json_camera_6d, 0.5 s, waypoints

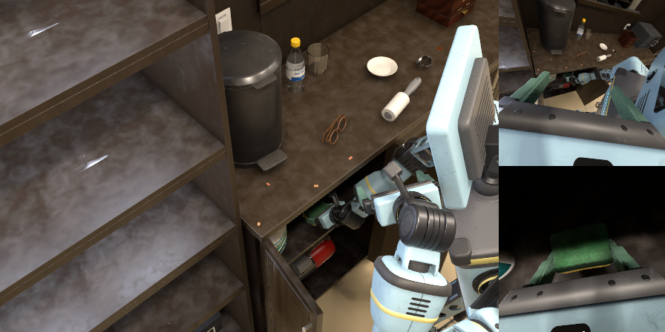R 256 177 2168, -42 3 91, 77 -52 38, 84. L 277 38 1144, -5 -30 95, 96 -27 -3, 110. Camera 1812, -6 -65 -76
{"right": {"position": [0.256, 0.177, 2.168], "rotation": [-0.484, -0.852, -0.200, 0.766, -0.523, 0.375], "gripper": 0.084}, "left": {"position": [0.277, 0.038, 1.144], "rotation": [-0.263, -0.916, -0.303, 0.963, -0.266, -0.034], "gripper": 0.110}}

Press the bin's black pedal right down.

{"right": {"position": [0.251, 0.187, 2.075], "rotation": [-0.453, -0.873, -0.182, 0.802, -0.488, 0.344], "gripper": 0.083}, "left": {"position": [0.278, 0.038, 1.144], "rotation": [-0.263, -0.916, -0.303, 0.963, -0.266, -0.034], "gripper": 0.110}}
